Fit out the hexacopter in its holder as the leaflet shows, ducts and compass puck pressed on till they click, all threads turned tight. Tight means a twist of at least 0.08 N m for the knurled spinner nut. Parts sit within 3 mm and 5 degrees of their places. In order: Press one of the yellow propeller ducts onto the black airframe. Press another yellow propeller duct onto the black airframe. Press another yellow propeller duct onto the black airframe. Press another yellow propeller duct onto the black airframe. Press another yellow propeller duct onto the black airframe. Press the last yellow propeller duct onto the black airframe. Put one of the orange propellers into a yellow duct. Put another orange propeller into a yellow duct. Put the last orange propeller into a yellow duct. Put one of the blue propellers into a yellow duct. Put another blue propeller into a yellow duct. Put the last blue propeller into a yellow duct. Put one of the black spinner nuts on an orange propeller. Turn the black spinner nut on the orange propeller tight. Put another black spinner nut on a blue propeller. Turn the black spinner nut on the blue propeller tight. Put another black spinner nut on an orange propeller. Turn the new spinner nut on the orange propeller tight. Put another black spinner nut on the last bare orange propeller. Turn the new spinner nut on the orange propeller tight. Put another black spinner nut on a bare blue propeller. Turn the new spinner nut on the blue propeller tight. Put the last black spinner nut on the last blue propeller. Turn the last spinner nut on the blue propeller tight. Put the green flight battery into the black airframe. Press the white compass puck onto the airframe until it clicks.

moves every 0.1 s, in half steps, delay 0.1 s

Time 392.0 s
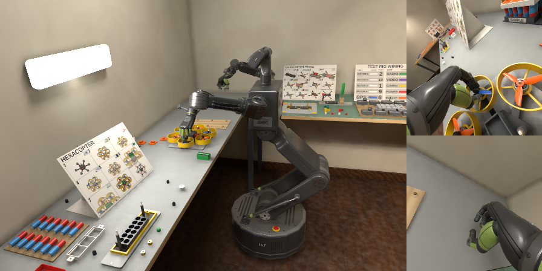C523 R529641806500600500423500563011t517529606i518565608m506544574r490540566l479539559e616622812 L461672659497600494548506587015t517468624i523438626m506438625r490460561l478460555e489602613

Lr500500502l500500502
Lr500500502
Lr500500502l500500501
Lt500495500i500506500m500505500r500500503l501501502
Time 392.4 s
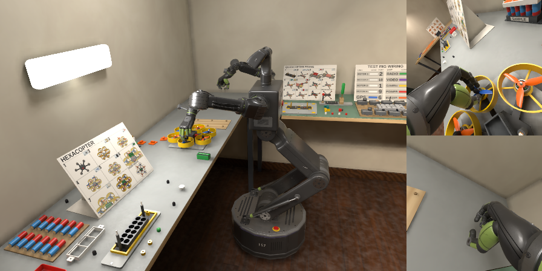C523 R529641806500600500423500563011t517529606i518565608m506544574r490540566l479539559e616622812 L461672659497600495548506588016t515469624i524438626m506438625r490460564l478460558e489602613

L501498496500502500500
L501498496500504500500t500495500i500506500m500505500
L503498496502504500500t500495500i500501500m500500499
L503498496502524500500t500495498i499503498m500503498r500500499
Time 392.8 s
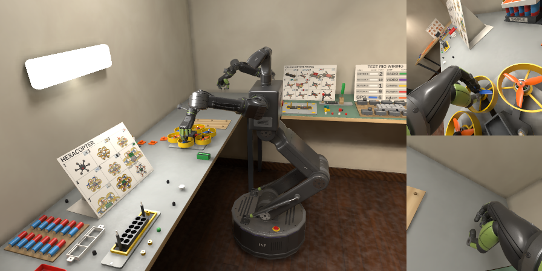C523 R529641806500600500423500563011t517529606i518565608m506544574r490540566l479539559e616622812 L461672659497600494549506587008t515465625i524443626m506442626r490460566l479461560e489602613

L503500494500566500500t500490496i498506497m500505497r500500497l500500498
L501500492500596500500t501489495i498507497m500507497l501500497
L501498492502610500500t501488496i499506498r500500497e544500396
L501498492502614500500t499487496i499507498m500504499r500500497l501500497e556512384
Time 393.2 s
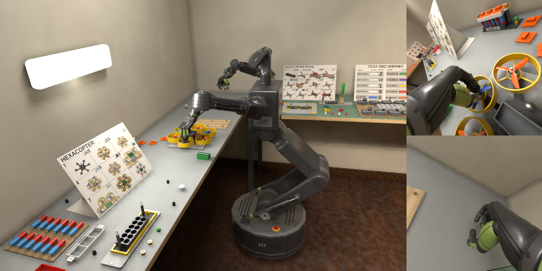C523 R529641806500600500423500563011t517529606i518565608m506544574r490540566l479539559e616622812 L461672658496600496581506558005t517463624i524444625m506444624r490460564l479461558e493602602

L501498494500612500500m500502500r500500497e564528386
L501498496500606500500t494488495i498508497r500500497l500500498
L499498496502590500500t492490496i498509497m500502499r500500497l500500498
L499498496502580500500
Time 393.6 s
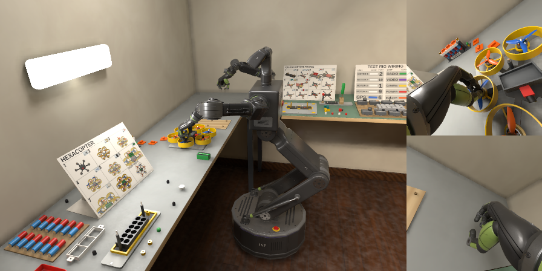C523 R529641805500600500423500563011t517529606i518565608m506544574r490540566l479539559e616622812 L461672658495600501597505478002t522461624i524443626m506445625r491460561l479461555e506606579

L499496496502566500500t490491496r499499498l500499498e531514467
L496496497502536500500
hold
Lt498490496i498508497m500504498r500499499l500499499
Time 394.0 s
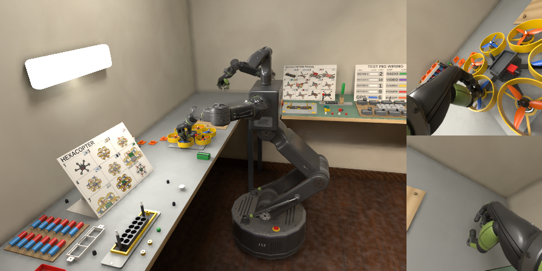C523 R529641805500600500423500563011t517529606i518565608m506544574r490540566l479539559e616622812 L461672657495600503577506437002t519461623i525443626m505445624r490460558l479460552e512610572

L498498498502500500500
hold
Lr500499499l500499499
Li497507498
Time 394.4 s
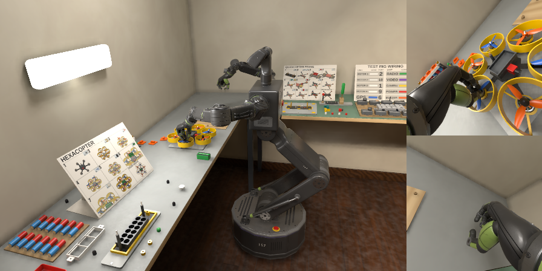C523 R529641806500600500423500563011t517529606i518565608m506544574r490540566l479539559e616622812 L461672657495600504577506436001t520461623i525443626m505446624r490459557l478459551e512610571

L498496498500496500500t496496498i498503498m501499499r500500502l500500501
L498498498500484500500t495504500i499498499m501495500r500501504l501502505
L500498498498454500500t495508501i499496499m501492501r500501508l501503506e481514515
L500494498498428500500i499496500m501493502l501502506e467520526
L502496500500410500500t498505501i499497500m500495501r500500504
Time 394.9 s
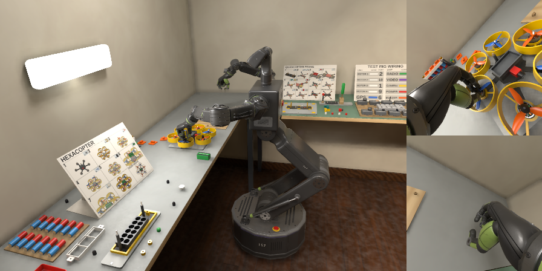C523 R529641805500600500423500563011t517529606i518565608m506544574r490540566l479539559e616622812 L461672657495600502590505457012t516466624i524439625m506439625r490460563l479461556e509612574

L501498504500398500500t499502500m500499500r500500502
L503500507498392502500i501500500
L501502504498386502500i501501500l500500501e432472622
L499502504498384500500t500499500i500501500e447472622
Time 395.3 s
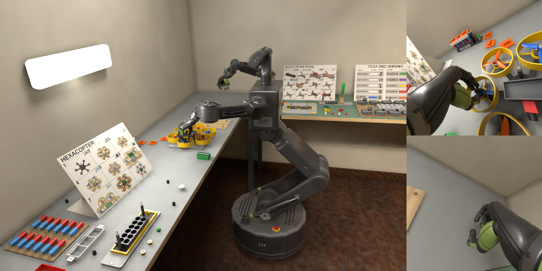C523 R529641805500600500423500563011t517529606i518565608m506544574r490540566l479539559e616622812 L461672658494600499597506522018t515469624i523437625m506437625r490460565l479461559e497610588

L500500502498384500500e463462619
L502500500498412500500e481466588
L502498500498458500500t501497500i500502500m500502500
Lt502492498i500505499m500504499r500500498l500499498
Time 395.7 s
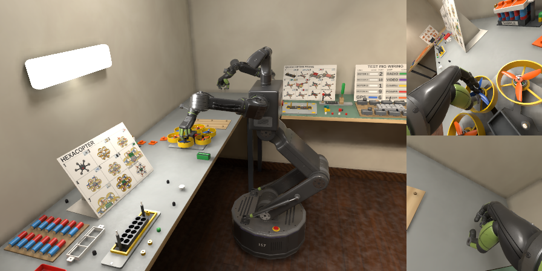C523 R529641806500600500423500563011t517529606i518565608m506544574r490540566l479539559e616622812 L461672659496600495550506587016t514468624i523438625m506437625r490460566l479461560e489602613

L501500496t502489497i499506498m500506498r500500497l501500497
Lt501493498i499504499m500504499l501500497
Lt500503501i500499500m500498501r500500497l501499497
Lt500504501l500499498
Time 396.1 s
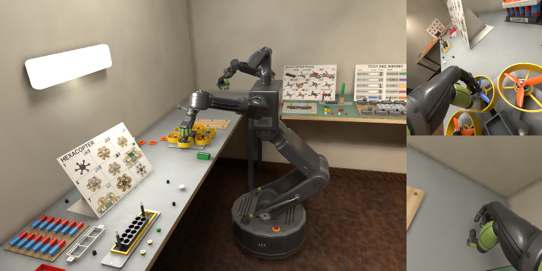C523 R529641806500600500423500563011t517529606i518565608m506544574r490540566l479539559e616622812 L461672659497600494548506587007t515464623i523441625m506442624r490460563l479461557e489602613

Lr500499499l500499500
Lr500500501l500500501
Lt500499500i500501500m500501500r500500502l500500502
Lt501496499i500503500m500502499r499500500l500500501
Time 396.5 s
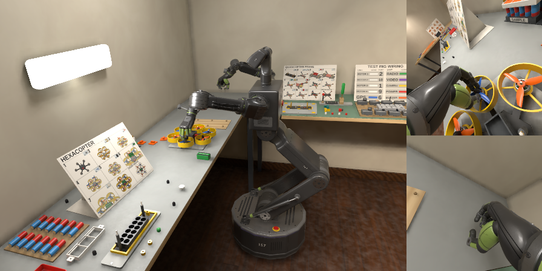C523 R529641806500600500423500563011t517529606i518565608m506544574r490540566l479539559e616622812 L461672659497600494548506587012t515467624i524440625m506439625r490459562l479460556e489602613

Lt501495499r499499498l500500498
L498500498500504500500m500502499
L499500496500512500500t500496499i499503499r500500497
L501500496502548500500t501494498i499503499m500502499r500499497l500499498
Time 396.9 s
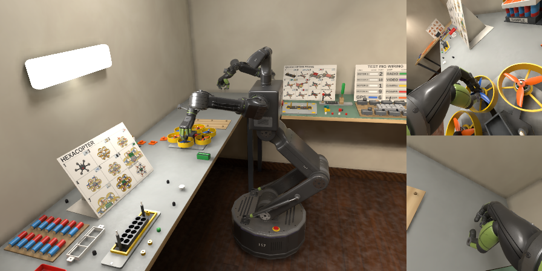C523 R529641806500600500423500563011t517529606i518565608m506544574r490540566l479539559e616622812 L461672659497600494551507586008t515464623i524441625m506441624r490459561l479460555e489602612

L501500494502588498500t501493498i499503499m500503499
L501500492500608498500t501492498i500504499r500499498l500499498e539494401
L501500492500612500500t500490497m500503499r500499498l500499498
L501500494502614500500r500499498
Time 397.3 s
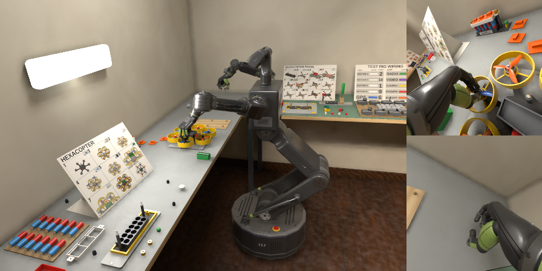C523 R529641806500600500423500563011t517529606i518565608m506544574r490540566l479539559e616622812 L461672658495600497588506547006t517464623i523443625m506443624r490458558l478459553e494601599

L501498494502610500500t497489496i499506498m500503499
L499498494502596500500t495491497
L497498493502582500500t494492497m500504499e550522442
L497498495502574500500
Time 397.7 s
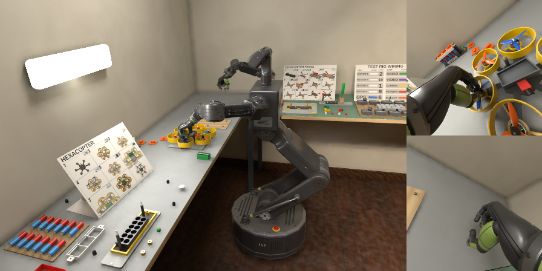C523 R529641805500600500423500563011t517529606i518565608m506544574r490540566l479539559e616622812 L461672658495600502592506461004t519462623i524442625m506444624r490457556l478458551e510609574

L496498497502550500500
L498498500t493494498m500501500
Lt492493497
Lt492492497i498508497
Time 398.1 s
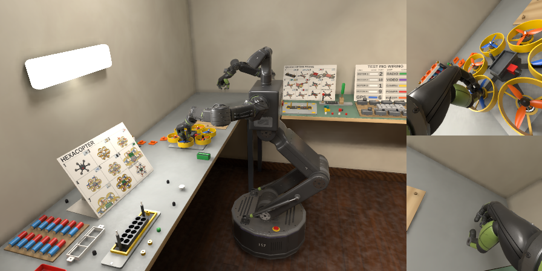C523 R529641805500600500423500563011t517529606i518565608m506544574r490540566l479539559e616622812 L461672657495600504577506437003t520462623i524441625m506445624r490457556l478458551e512610571

hold
Lt493493498i498507498
L498498498500498500500t497497499i500503499
L498498498500494500500t500501500i500499500m500499500
L500500498498468500500t500503500i500497500m500497500e489514506
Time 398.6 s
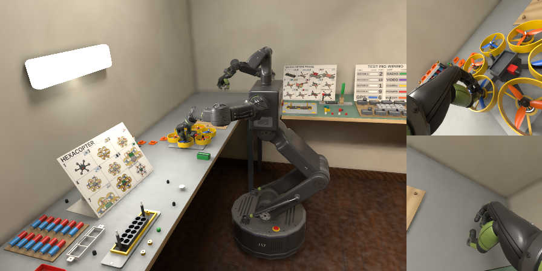C523 R529641805500600500423500563011t517529606i518565608m506544574r490540566l479539559e616622812 L461672657495600504578506437004t519462623i524441625m506445624r490457556l478458551e512610571

L500498498498436500500e472524519
L502498500500416500500
L501498504500404502500
L501498504500394502500t500499500
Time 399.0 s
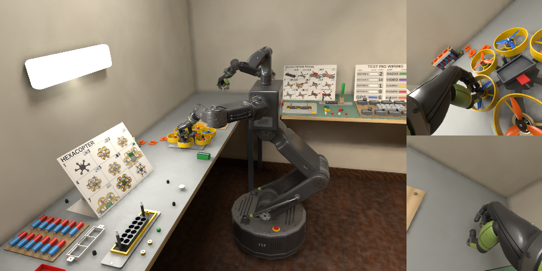C523 R529641805500600500423500563011t517529606i518565608m506544574r490540566l479539559e616622812 L461672657495600502597505474010t519465623i524438625m506442624r490457556l478458551e507612576

L501500504500388500500e432472615
L499502504498386500500
L499500504496384499500t500498499e455470622
L500500502498394500500e475450611
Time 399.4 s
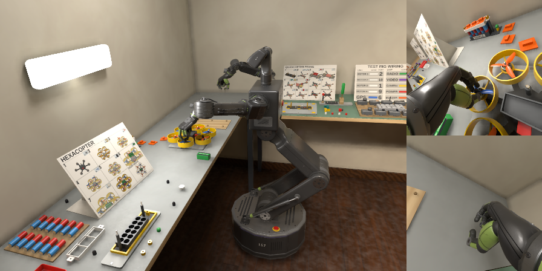C523 R529641806500600500423500563011t517529606i518565608m506544574r490540566l479539559e616622812 L461672658495600498584505554010t519465624i524438625m506442624r490457556l478458551e492608598

L500496500498436500500
L500494498498478500500
hold
hold
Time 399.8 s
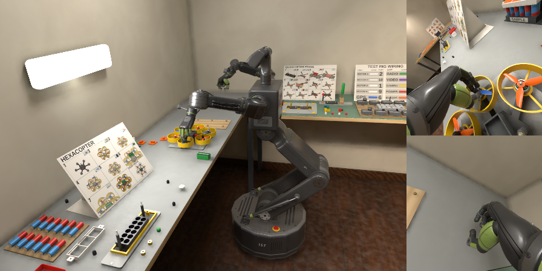C523 R529641806500600500423500563011t517529606i518565608m506544574r490540566l479539559e616621812 L460672659497600494548506588009t519464623i524438625m506441624r490457556l478458551e489602613

hold
Lt497503501i500501500m501499501r500501502l500501502
Lt495505502i500505500m501498501r500503510l501503508
L502498498502502500500
